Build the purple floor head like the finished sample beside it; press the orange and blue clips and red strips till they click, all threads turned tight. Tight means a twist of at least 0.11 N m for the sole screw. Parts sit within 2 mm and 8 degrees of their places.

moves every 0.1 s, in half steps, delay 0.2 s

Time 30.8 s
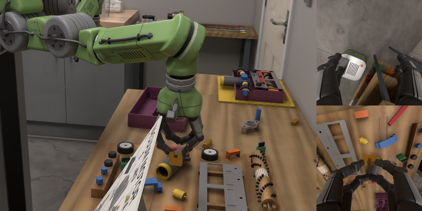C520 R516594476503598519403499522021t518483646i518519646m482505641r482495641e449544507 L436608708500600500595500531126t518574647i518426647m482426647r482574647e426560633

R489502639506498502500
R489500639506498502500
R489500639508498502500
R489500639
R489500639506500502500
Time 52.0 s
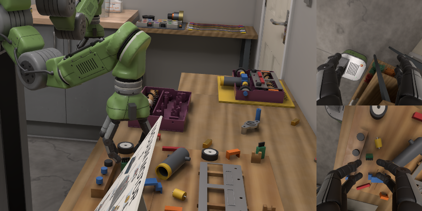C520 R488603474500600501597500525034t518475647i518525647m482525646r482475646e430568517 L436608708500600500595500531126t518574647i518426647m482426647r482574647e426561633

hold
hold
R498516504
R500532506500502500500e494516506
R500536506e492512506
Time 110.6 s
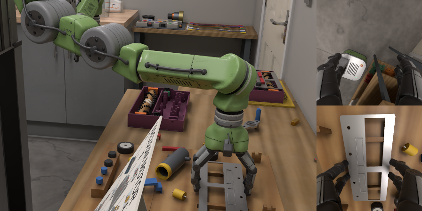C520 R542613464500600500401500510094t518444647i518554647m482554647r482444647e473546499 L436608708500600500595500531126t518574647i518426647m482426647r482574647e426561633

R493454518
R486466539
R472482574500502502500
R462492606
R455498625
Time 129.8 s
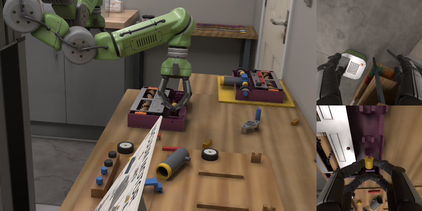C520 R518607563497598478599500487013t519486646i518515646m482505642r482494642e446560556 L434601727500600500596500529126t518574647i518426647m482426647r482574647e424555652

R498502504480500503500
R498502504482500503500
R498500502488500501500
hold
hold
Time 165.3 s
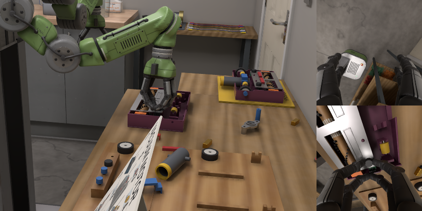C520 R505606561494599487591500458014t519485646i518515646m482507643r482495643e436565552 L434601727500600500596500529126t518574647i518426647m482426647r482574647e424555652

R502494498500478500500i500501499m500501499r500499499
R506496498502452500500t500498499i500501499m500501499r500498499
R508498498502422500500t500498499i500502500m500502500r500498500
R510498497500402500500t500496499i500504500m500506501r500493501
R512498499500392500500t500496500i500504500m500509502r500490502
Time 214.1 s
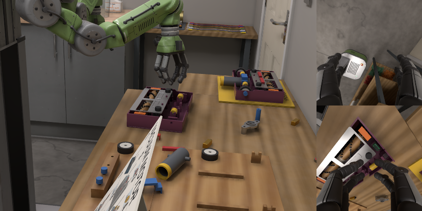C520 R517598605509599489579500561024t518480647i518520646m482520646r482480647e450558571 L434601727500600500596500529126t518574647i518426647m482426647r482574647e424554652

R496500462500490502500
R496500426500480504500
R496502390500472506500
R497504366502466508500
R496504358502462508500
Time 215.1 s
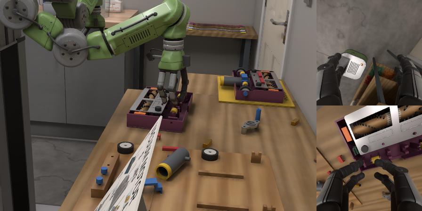C520 R517599553504600496540502591024t518480647i518520646m482520646r482480647e441561549 L434601727500600500596500529126t518574647i518426647m482426647r482574647e424554652

R496504358502462504500
R497504364502464504500
R496512392500470502500
R496518428500478502500
R496514464500488502500
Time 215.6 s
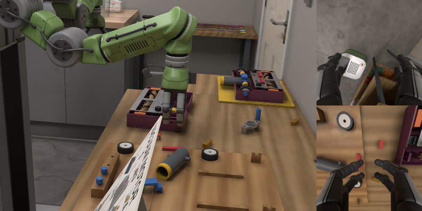C520 R516601518500600500508500600024t518480647i518520646m482520646r482480647e444558538 L434601727500600500596500529126t518574647i518426647m482426647r482574647e424554652

hold
hold
R498498500498500498500
hold
R500500500
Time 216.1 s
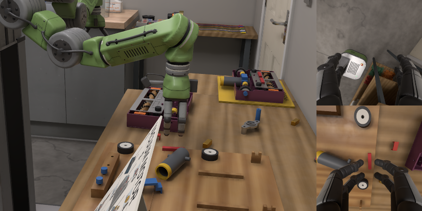C520 R516603514500600500503500600024t518480647i518520646m482520646r482480647e444558536 L434601727500600500596500529126t518574647i518426647m482426647r482574647e424554652

R500504500
R500524502
R500546502500502500500
R498556502
R498548502
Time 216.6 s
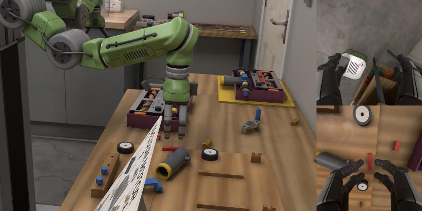C520 R516609514500600500503500600024t518480647i518520646m482520646r482480647e444560537 L434601727500600500596500529126t518574647i518426647m482426647r482574647e424554652

R498530502
R498508500
hold
hold
R498500500t500503500i500498500m500498500r500503500
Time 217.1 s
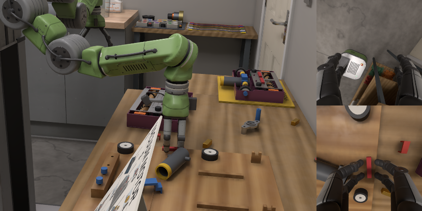C520 R516616514500600500504500600024t518480647i518520646m482520646r482480647e443562537 L434601727500600500596500529126t518574647i518426647m482426647r482574647e424554652

R500502498t500505500i500495500m500496500r500505500
Rt500505500m500496500r500505500
R498500500t500505500i500495500m500496500r500505500
Rt500505500i500495500m500496500r500505500
Rt500505500i500495500m500496500r500505500
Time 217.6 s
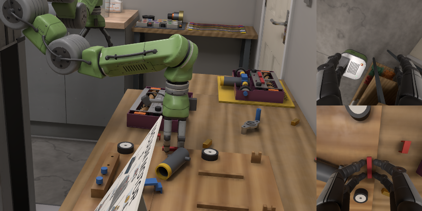C520 R516616514500600500504500600014t518486647i518516646m482516646r482485647e443562537 L434601727500600500596500529126t518574647i518426647m482426647r482574647e424554652

Rt500505500i500495500m500496500r500505500
Rt501500500i500500499m500495500r500503500
Rt500505498i500492497m500493498r500507497
Rt500510495i500485493m500486494r500514493
Rt500515493i500479490m500481490r500520489
R498496498i500481491r500519490
R498478498t500508496i500488495m500489495r500512495
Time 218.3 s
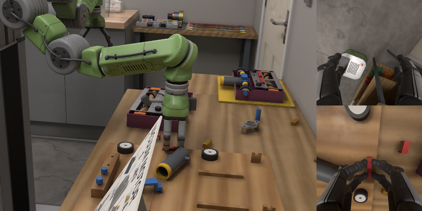C520 R516616514500600500504500600006t518490646i518512646m482512646r482490646e443562537 L434601727500600500596500529126t518574647i518426647m482426647r482574647e424554652

R496462500t500501499i500495498m500495498r500506497
R500448500t500502499i500493498m500494498r500508497
R498446502t500503499i500492497m500493497r500509496
R496450508500494500500t500504498i500491496m500491496r500511495
R493456520500482500500t500506497i500490495m500490495r500512494
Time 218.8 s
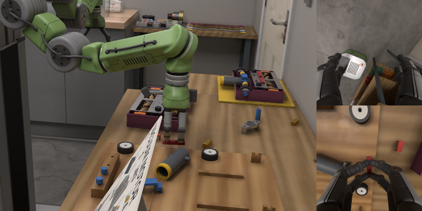C520 R516607514500600500504500600000t518494645i518508645m482508645r482492645e444559537 L434601727500600500596500529126t518574647i518426647m482426647r482574647e424554652

R487474559500460502500i500489495m500489495r500513494
R481490597500438502500t500507497i500487494m500488494r500515493
R474500620500424500500t500508496i500486493m500487493r500516492
R473500628502418500500t500509496i500485493m500486493r500517492
R473500630502416500500
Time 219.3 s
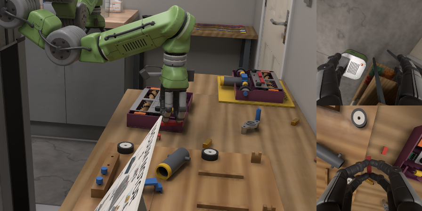C520 R513600530500600499469500595000t518494645i518507645m482508645r482492645e439557543 L434601727500600500596500529126t518574647i518426647m482426647r482574647e424554652

R473500630502416500500
R473500628502418500500
R476500621502422500500
R479504595502436500500
R486508567502454500500
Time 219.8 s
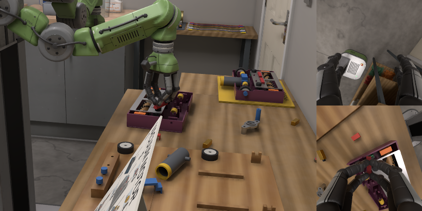C520 R506600564500600499411501546000t518494645i518507645m482508645r482492646e432556551 L434601727500600500596500529126t518574647i518426647m482426647r482574647e424554652

R492506534502476502500
R497502510502492500500
hold
hold
R500498498
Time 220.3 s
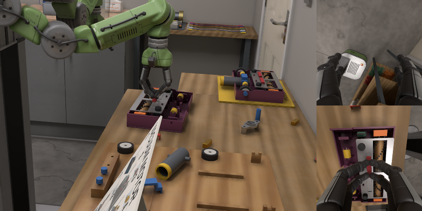C520 R504601577500600500402500518000t518494645i518507645m482508645r482492646e432557553 L434601727500600500596500529126t518574647i518426647m482426647r482574647e424554652

hold
R500506498
R500518494
R498520494500502500500
hold
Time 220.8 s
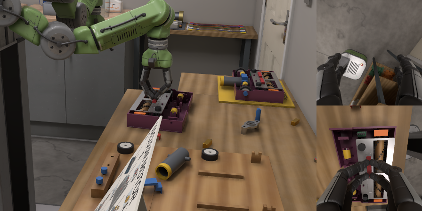C520 R504603577500600500402500519000t518494645i518507645m482508645r482492646e432557553 L434601727500600500596500529126t518574647i518426647m482426647r482574647e424554652

R498502498500500500500
hold
hold
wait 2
R498502498
R498504498
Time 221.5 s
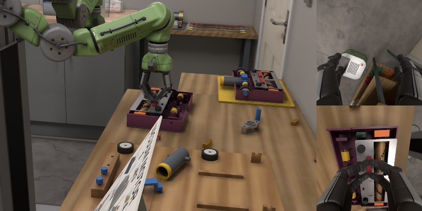C520 R504605576500600500402500519000t518494645i518507645m482508645r482492646e432558553 L434601727500600500596500529126t518574647i518426647m482426647r482574647e424554652

R498512498
R498520498
R498528498
R498534498
R498538498
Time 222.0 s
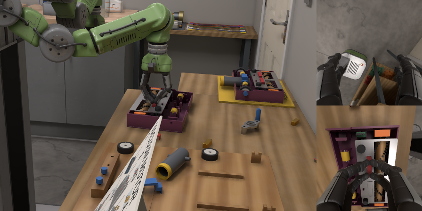C520 R504605576501600500402501519000t519495645i518508645m482509645r482493645e432559553 L434601727500600500596500529126t518574647i518426647m482426647r482574647e424554652

R498540498
hold
R498538498
R498526498
R498512498
R498502498
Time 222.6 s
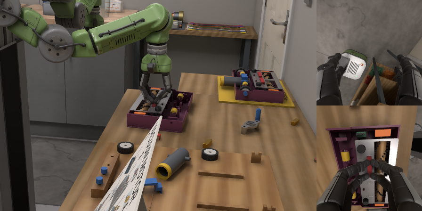C520 R504606576502600500402502519000t519495644i518509645m482509645r482493645e432559553 L433601727500600500596500529126t518574647i518426647m482426647r482574647e424555652

R498496498
R498494498
hold
hold
R498498498t500506496i500486493m500487494r500514493
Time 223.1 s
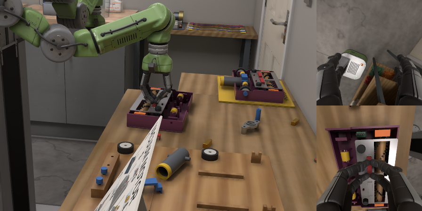C520 R504605576500600500402500519000t518495645i518508645m482509645r482493645e432558553 L434601727500600500596500529126t518574647i518426647m482426647r482574647e424555652

R498500498t500501499i500494497m500494497r500506497
Rt500494501i500502500m500502500r500497500
Rt500492502i500506501m500505501r500494501
Ri500507502m500506502r500493502
R498498498i500505501m500504502r500495501
R498490498i500502501r500498501
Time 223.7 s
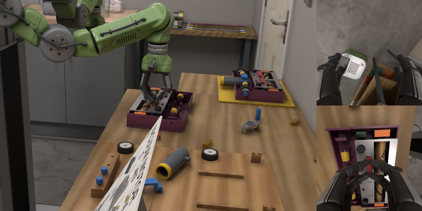C520 R504605576500600500402500519006t518489646i518511646m482511645r482489646e432558553 L434601727500600500596500529126t518574647i518426647m482426647r482574647e424554652

R498482500
R498468500
R498460498i500499500r500501500
R498472498
hold
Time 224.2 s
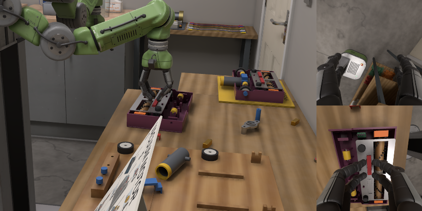C520 R504600576500600500402500519011t518487647i518514647m482514647r482486647e433556553 L434601727500600500596500529126t518574647i518426647m482426647r482574647e424554652

hold
hold
R494500464500506500500t500495500i500505500m500505500r500495500
R490502426500512500500t500493500i500507500m500506500r500493500
R486502393500516500500
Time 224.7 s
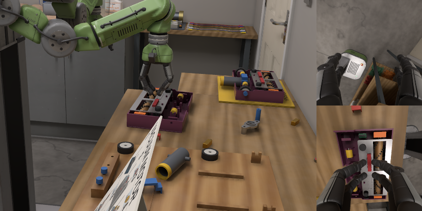C520 R504598574500600500402500521012t518486647i518514647m482514647r482486647e432555552 L434601727500600500596500529126t518574647i518426647m482426647r482574647e424554652

R485502373500520500500
R493502362500522500500
R503504362498522500500
R507504361498520500500
R503504362498520500500
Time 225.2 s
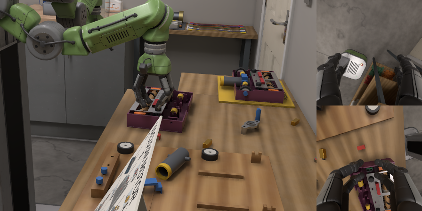C520 R502599541500600501408500538024t518480647i518520647m482520647r482480647e428555546 L434601727500600500596500529126t518574647i518426647m482426647r482574647e424554652

R487502365498522500500
R469502365498522500500
R459502366498522500500
R459502366496522500500
R469502365496522500500
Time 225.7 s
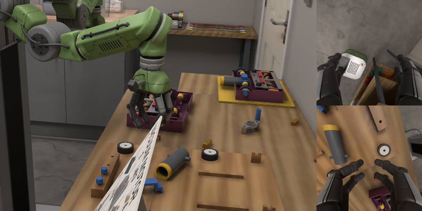C520 R498600504500600501417499556024t518480647i518520647m482520647r482480647e431554537 L434601727500600500596500529126t518574647i518426647m482426647r482574647e424554652

R477504363498522500500
R483502361498522500500
R485502361498522500500
R483502363498522500500
R483502369496522500500
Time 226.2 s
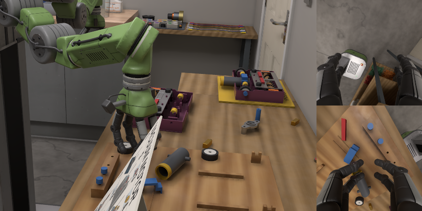C520 R492601468500600501430499572024t518480647i518520647m482520647r482480647e438551521 L434601727500600500596500529126t518574647i518426647m482426647r482574647e424554652

R486506395496518500500
R492512428498512498500
R496508464498506498500
hold
hold
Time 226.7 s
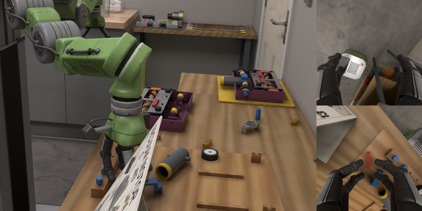C520 R489603444500600501441499580024t518480647i518520647m482520647r482480647e443547505 L434601727500600500596500529126t518574647i518426647m482426647r482574647e424554652

hold
hold
hold
hold
R500500502
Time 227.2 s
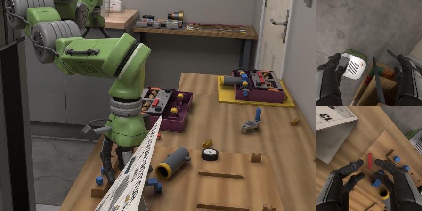C520 R489603444500600500441500581024t518480647i518520647m482520647r482480647e443547505 L434601727500600500596500529126t518574647i518426647m482426647r482574647e424554652

hold
hold
hold
R498522504
R496548506500502500500
R496556506
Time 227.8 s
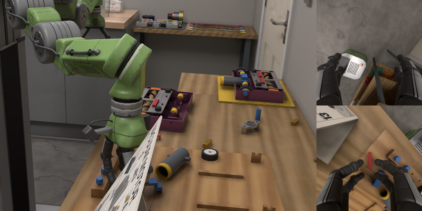C520 R489604444500600500441500581024t518480647i518520647m482520647r482480647e443548505 L434601727500600500596500529126t518574647i518426647m482426647r482574647e424554652

R498548502
R500528500
R498510500
hold
hold
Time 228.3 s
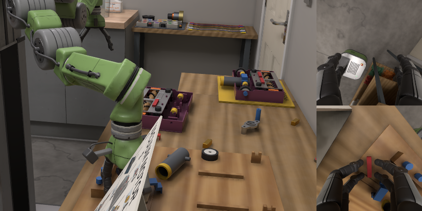C520 R489616444500600500441500581024t518480647i518520647m482520647r482480647e443551506 L434601727500600500596500529126t518574647i518426647m482426647r482574647e424554652

R498498502
Rt500503500i500497500m500496500r500504500
Rt500505500i500494500m500494500r500506500
R498500500t500505500
Rt500505500i500494500m500494500r500506500
R498500502t500505500i500494500m500494500r500506500
